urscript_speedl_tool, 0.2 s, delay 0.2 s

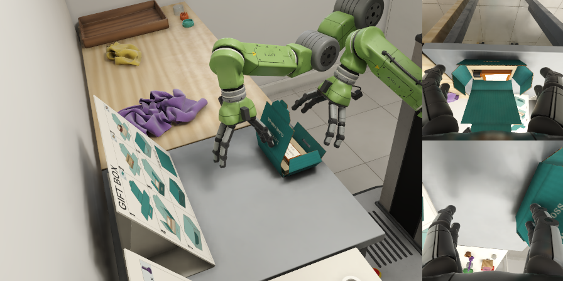R 6 685 786, 8 97 -23, 88 4 47, 126, tips 19 -74 147, 18 74 147, -18 73 147, -18 -74 147. L 206 693 870, -50 85 -17, 32 0 -95, 126, tips 18 88 138, 18 -87 138, -18 -88 138, -18 88 137. Base. Camera 769, -7 63 77, 99 12 0

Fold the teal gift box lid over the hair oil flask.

speedl(in_tool([0.113, -0.064, 0.001, 0.00, -0.12, 0.10]), a=5) # right
rq_move(1) # right
set_thumb([0.000, 0.000, 0.000]) # right
set_index([0.000, 0.000, 0.000]) # right
set_middle([0.000, 0.000, 0.000]) # right
set_ring([0.000, 0.000, 0.000]) # right
speedl(in_tool([-0.001, 0.000, 0.001, 0.00, 0.00, 0.00]), a=5) # left
rq_move(0) # left
set_thumb([0.000, 0.000, 0.000]) # left
set_index([0.000, 0.000, 0.000]) # left
set_middle([0.000, 0.000, 0.000]) # left
set_ring([0.000, 0.000, 0.000]) # left
set_base([0.000, 0.000, 0.00])
